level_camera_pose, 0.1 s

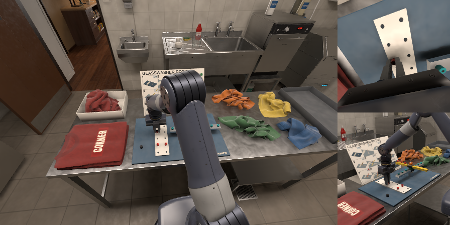R -69 664 511, 0 100 1, 100 0 9, 13. Base. Head -6 45. Camera 705, 0 71 71, 100 0 0
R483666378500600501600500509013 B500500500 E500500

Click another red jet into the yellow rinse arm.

R485659377500600501600500509000
